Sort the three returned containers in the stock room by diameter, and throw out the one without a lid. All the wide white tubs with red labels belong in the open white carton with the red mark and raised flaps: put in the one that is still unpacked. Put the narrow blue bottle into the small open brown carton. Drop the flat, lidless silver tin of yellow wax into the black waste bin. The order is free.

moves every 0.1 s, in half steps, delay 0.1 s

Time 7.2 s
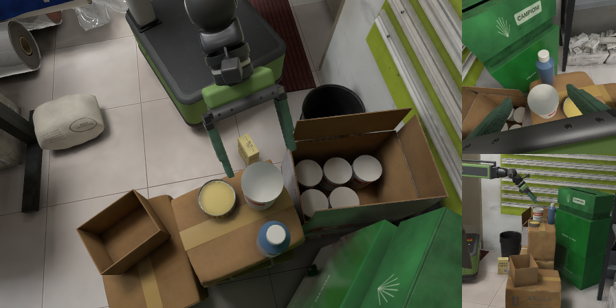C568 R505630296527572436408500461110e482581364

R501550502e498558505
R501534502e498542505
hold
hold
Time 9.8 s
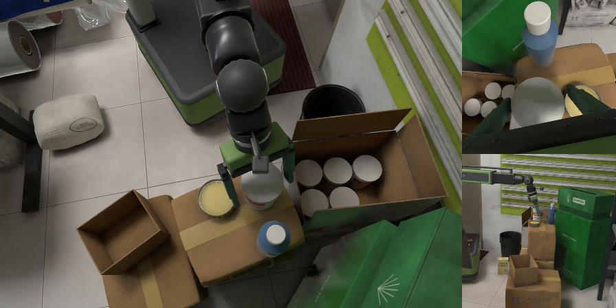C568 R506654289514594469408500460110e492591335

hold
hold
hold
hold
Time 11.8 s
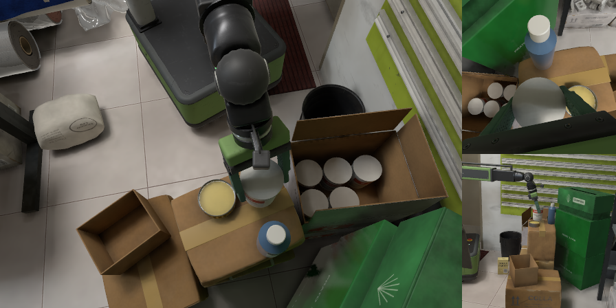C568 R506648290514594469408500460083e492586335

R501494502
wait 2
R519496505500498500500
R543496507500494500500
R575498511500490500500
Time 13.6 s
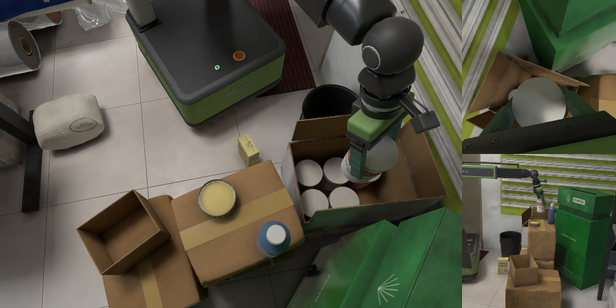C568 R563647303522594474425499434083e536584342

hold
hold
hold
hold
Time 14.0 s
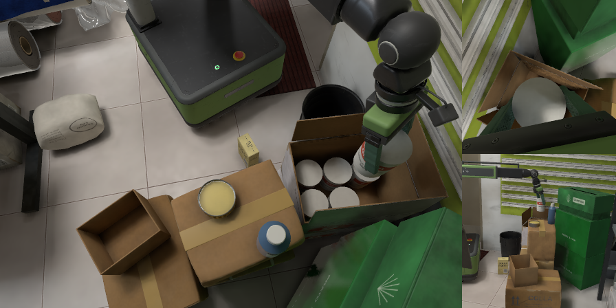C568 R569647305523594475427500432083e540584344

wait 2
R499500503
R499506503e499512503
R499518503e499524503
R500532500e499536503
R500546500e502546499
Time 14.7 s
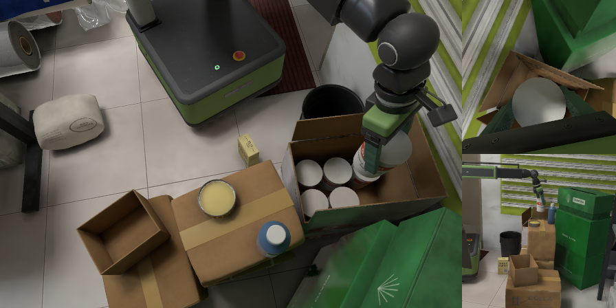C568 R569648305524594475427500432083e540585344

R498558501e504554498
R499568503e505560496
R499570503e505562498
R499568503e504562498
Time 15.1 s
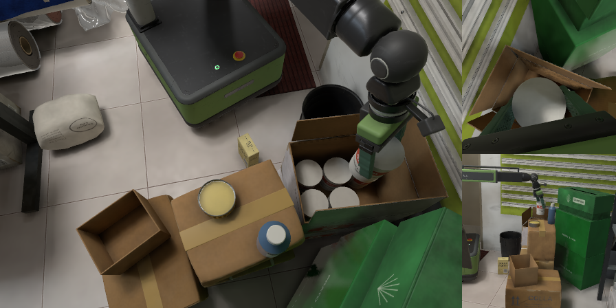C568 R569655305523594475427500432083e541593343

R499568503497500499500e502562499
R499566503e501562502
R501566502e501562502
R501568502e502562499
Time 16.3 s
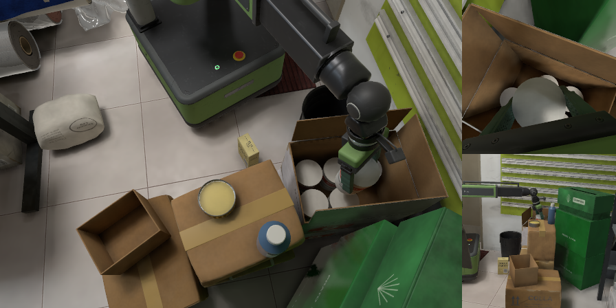C568 R569687305522594476427500432083e541623343

R499566503e500562500
R499564503e498562501
R498556501e495562504
R500544500e495550504
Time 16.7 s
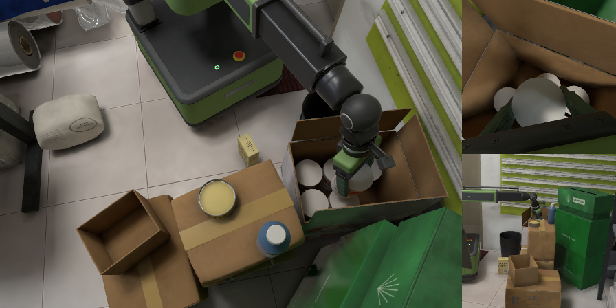C568 R569697305523594476427500432083e541633343

R500528500e499534503
Re500518500
R499502503
hold
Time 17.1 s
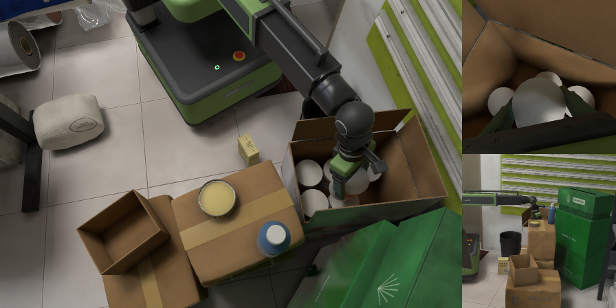C568 R569703305523594475427500432083e540640344

hold
hold
hold
hold
hold
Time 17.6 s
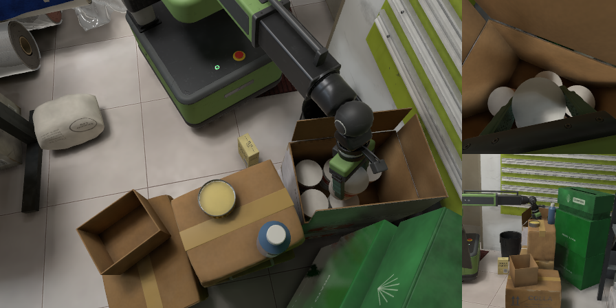C568 R569703305523594475427500432083e540640344

hold
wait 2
R500498500
R500500500e498506501
R500504500e498510501
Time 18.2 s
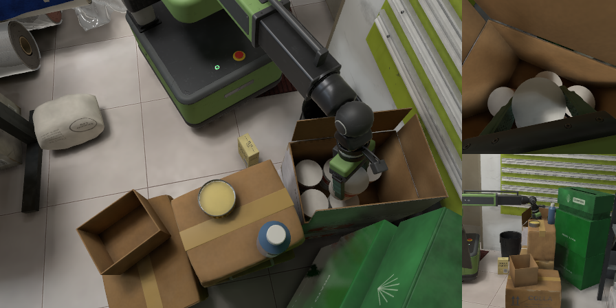C568 R569703305523594475427500432083e540640344

R499506503e499512503
R501510502e499514503
R500510500e499516503
R500494500e499500503
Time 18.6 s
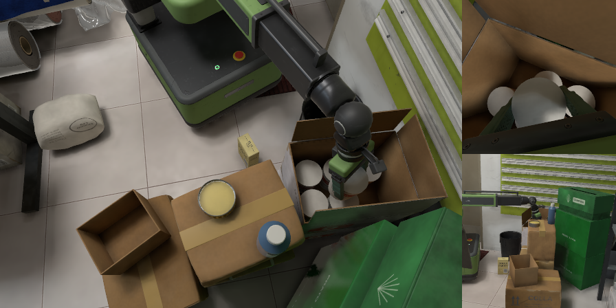C568 R569704305524594475427500432083e540641344

Re500496500
hold
hold
hold
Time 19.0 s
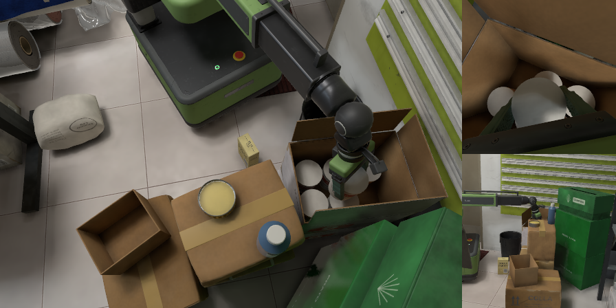C568 R569703305523594475427500432083e540640344

R499500503500500500527
hold
hold
R500500500
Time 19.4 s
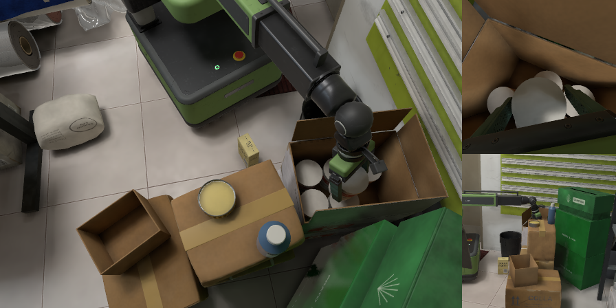C568 R569703305523594475427500432108e540640344

hold
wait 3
R501494502
R501484502e499486503
R501468502e499470503
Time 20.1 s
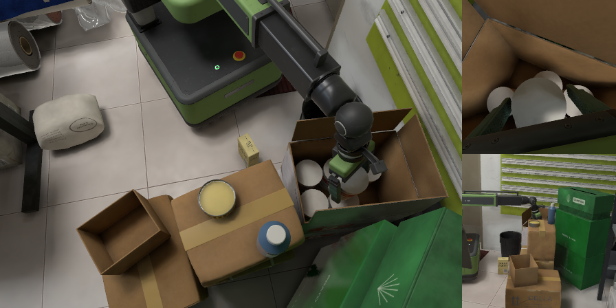C568 R569703305523594475427500432110e540640344

R500452500e499456503
R500436500e495444504
R500424500e492440508
R500424500e492438508
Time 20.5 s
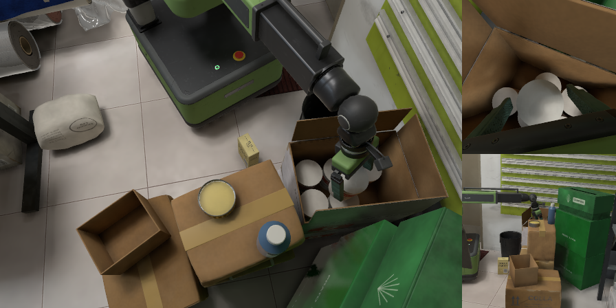C568 R569696305524594475427500432110e540634344

R498422501e492438508
R499426503e497438503
R501428502e499438503
R501426502e499438503
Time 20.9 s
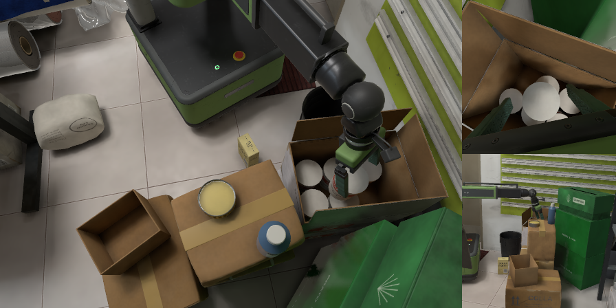C568 R569686305525593474427500432110e540624345

R500426500e499438503
R500424500e497438503
R500426500e499438503
R500426500e499438503
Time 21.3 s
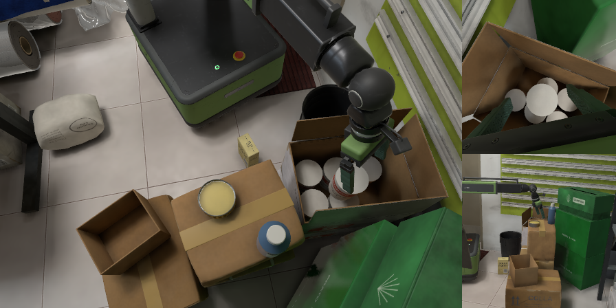C568 R569676305525593473427500432110e540614345

R501428502e499438503
R501430502e500438500
R501438502e505438496
R500450500e505450496
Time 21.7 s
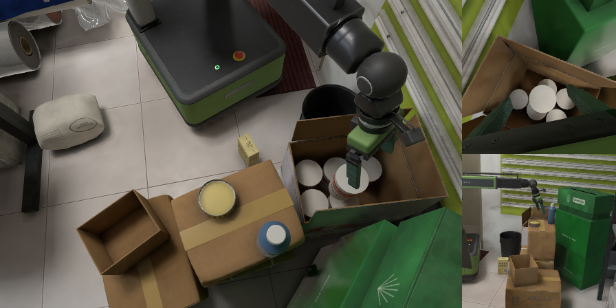C568 R569666305524593474427500432110e540604345

hold
hold
hold
hold
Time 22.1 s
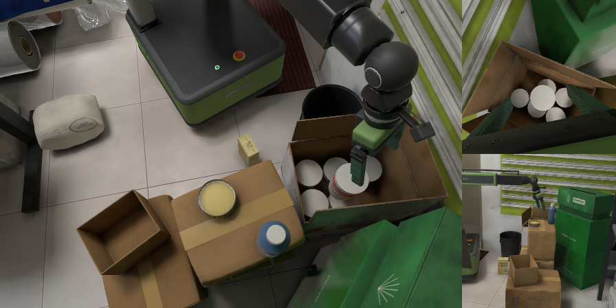C568 R569661305523594475426500432110e541598344

R481496497497502497480
R462492493494506496500
R433488488490510493500
R409484483489514490500
R389480477485516487500
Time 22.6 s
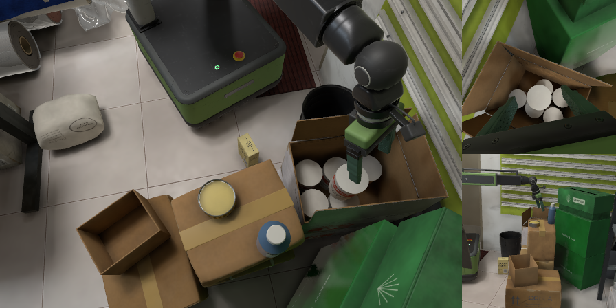C568 R564660304524593472425500434090e536598345

R375476474483518486500
R369474470481520487500
R365470466479522487500
R366468459479524487500
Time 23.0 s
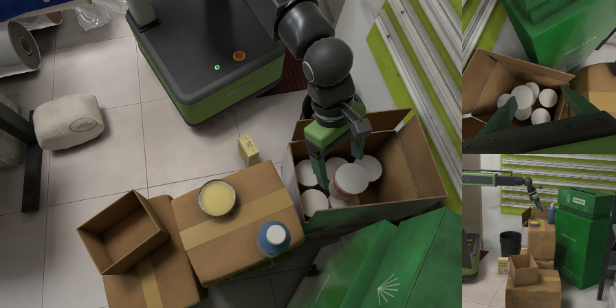C568 R546657300528588462419500441090e517598349

R365466452477524488500
R367464445477524488500
R370464443478522490500
R382466445479520492500
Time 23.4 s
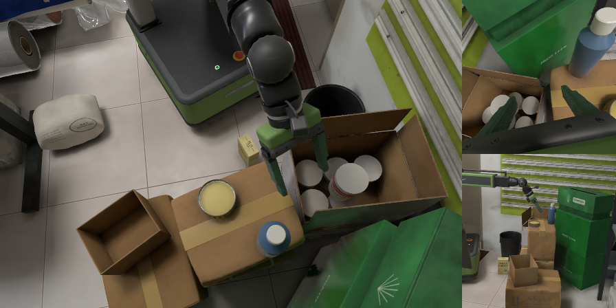C568 R525652293529581449412500452090e499598352

R395468450482518493500
R414472459484516494500
R434478470487512495500
R459486481
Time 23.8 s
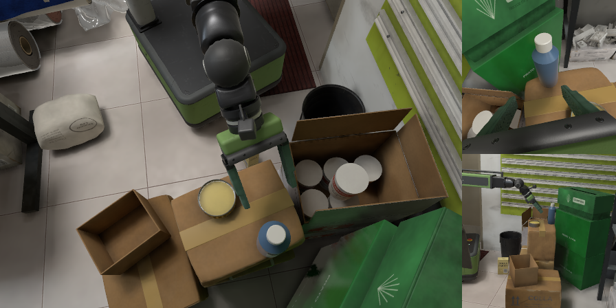C568 R507648285527574438408500461090e485598351

hold
R492496497
hold
hold
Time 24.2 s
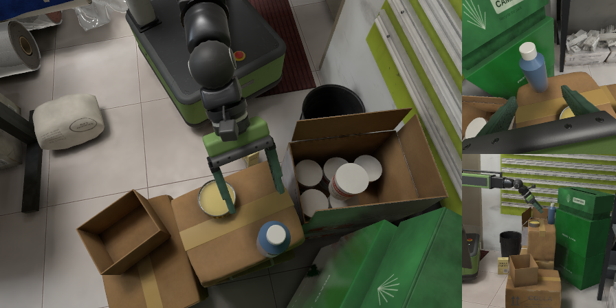C568 R502646282526572435407500463090e481598351

hold
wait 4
R506500484
R513502466501500502500
R524504441503500501500
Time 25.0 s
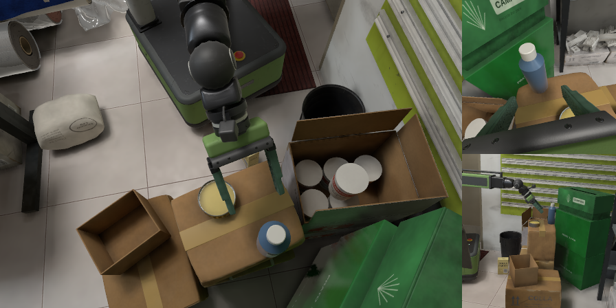C568 R503646281526571435407500464090e482598351

R531506425503500501500
R534504417503500501500
R532504423503500501500
R527502433503500501500
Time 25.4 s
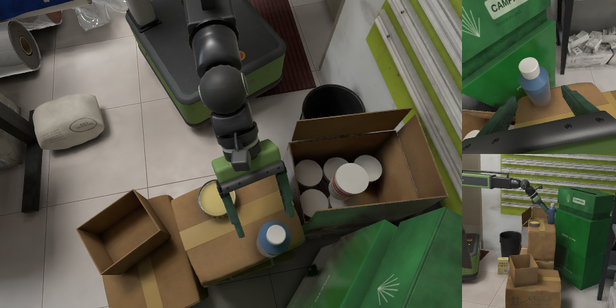C568 R507647270525573436407500464090e486598339

R521500449503500501500
R514500468
hold
hold
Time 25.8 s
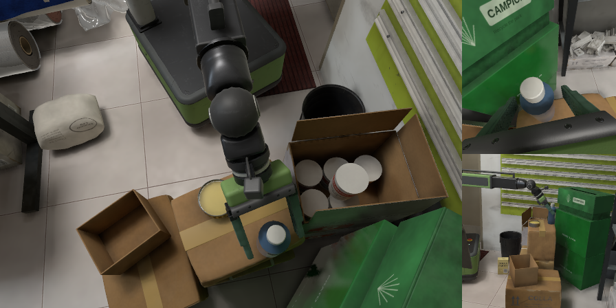C568 R510648262525574437407500464090e489598329

hold
R500498500
hold
R500498500500500500461
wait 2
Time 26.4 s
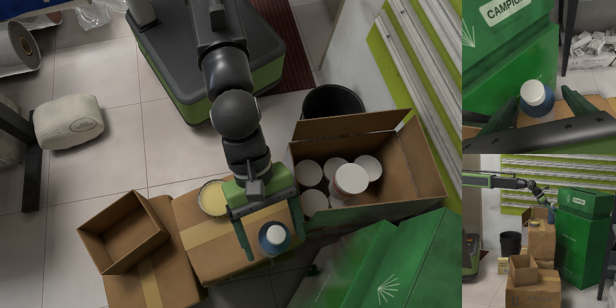C568 R511648261525574437407500464084e490598328

hold
hold
hold
R501498502500500500493
R499498503500500500504
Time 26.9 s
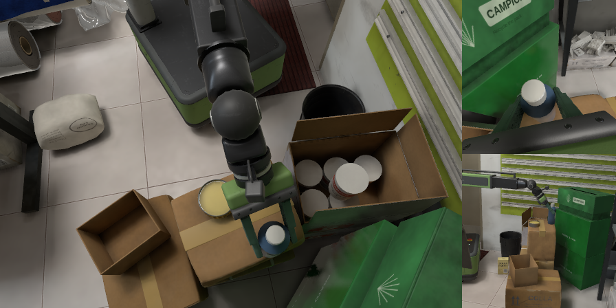C568 R511648261524574438407500464057e490598328

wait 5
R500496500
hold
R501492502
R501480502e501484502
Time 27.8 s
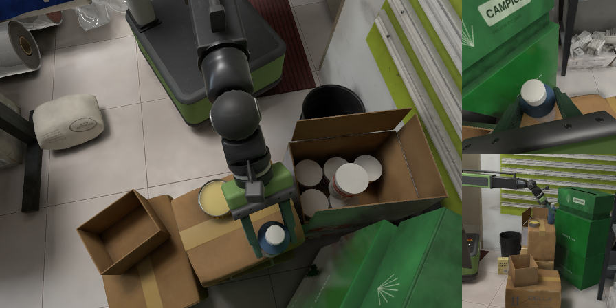C568 R510648261524574438407500464057e490598328

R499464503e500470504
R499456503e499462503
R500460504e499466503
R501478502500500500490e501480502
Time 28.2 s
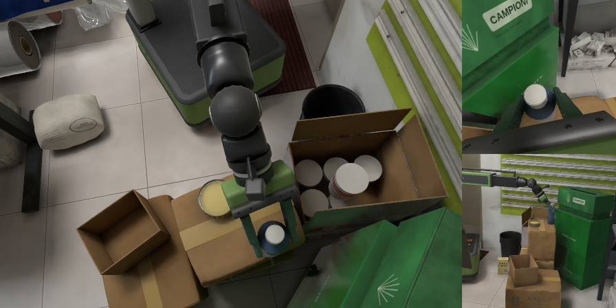C568 R510644261524574437407500464058e490594328

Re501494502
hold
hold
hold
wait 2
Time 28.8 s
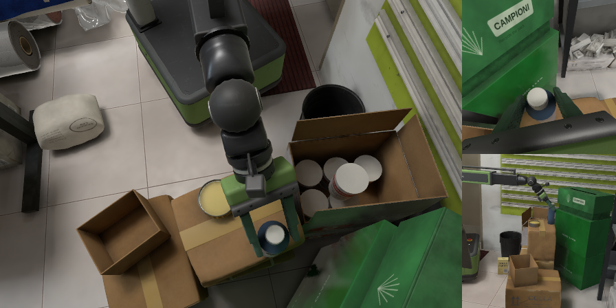C568 R511642261524574437407500464059e490592328

hold
R498496501498500501493
R499496503498500501522
hold
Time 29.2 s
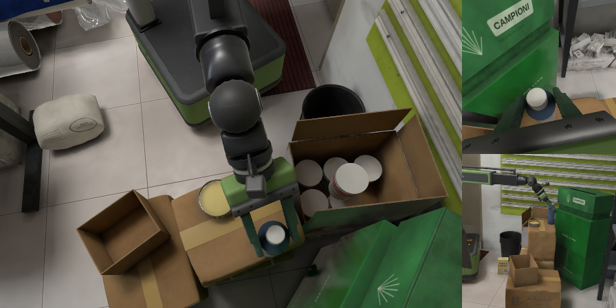C568 R511642261524574438407500464057e490592328

hold
hold
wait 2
R500502500
R500514500e500516500
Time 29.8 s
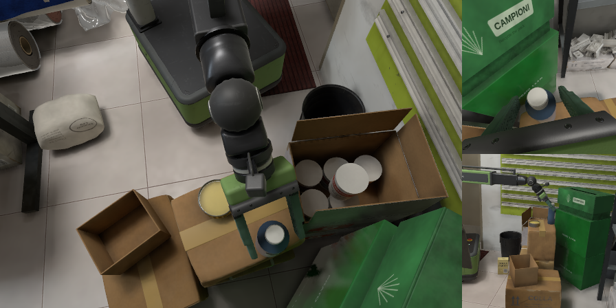C568 R510641261524574437407500464079e490592328

R500530500e500532500
R501540502e498542501
R501538502e498540501
hold
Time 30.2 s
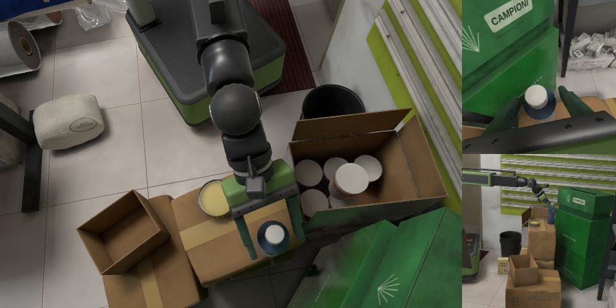C568 R510645261524574437407500464079e490595328

hold
hold
hold
R498498501500500500471
hold
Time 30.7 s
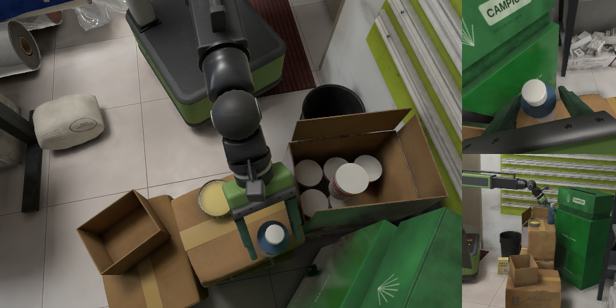C568 R511648261524574437407500464079e490599328

hold
hold
R501498502
hold
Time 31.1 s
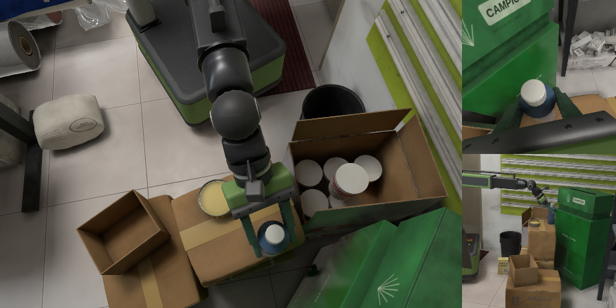C568 R510648261524574437407500464057e490599328

R501498502500500500491
hold
hold
hold
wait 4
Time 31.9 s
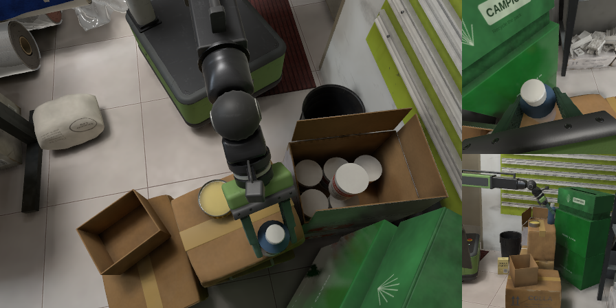C568 R510648261524574438407500464057e490599328

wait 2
R501488502e501492502
R501474502e501478502
R499460503e499464503
R499456503e499462503
R499464503
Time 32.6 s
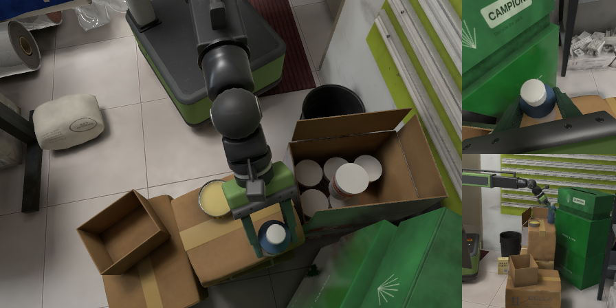C568 R511646261524574438407500464057e490596328

R499478503
hold
hold
hold
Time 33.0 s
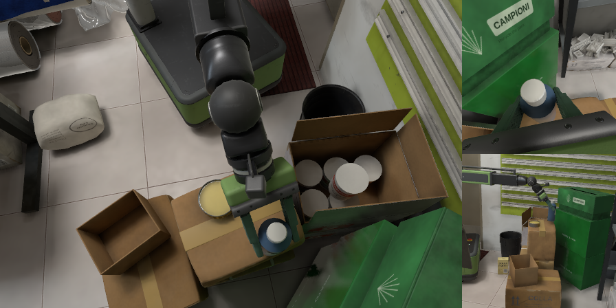C568 R510642261524574438407500464057e490592328

R480498500
R456498495
R424496492
R401496489497498499500
